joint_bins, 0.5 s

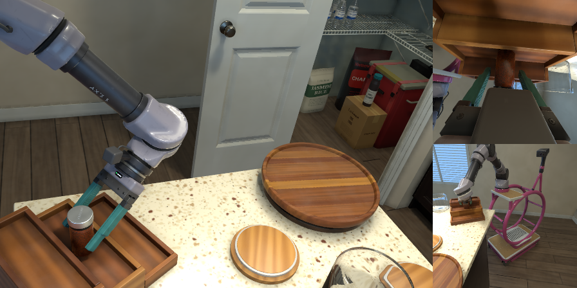R joints -35 55 -2 79 -64 109 -64, 736 103 105, -23 -75 -62, 96 -29 0, 64. Camera 1108 -292 726, -26 76 -59, 90 42 13

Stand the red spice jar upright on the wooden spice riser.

115 124 116 96 112 176 84 254
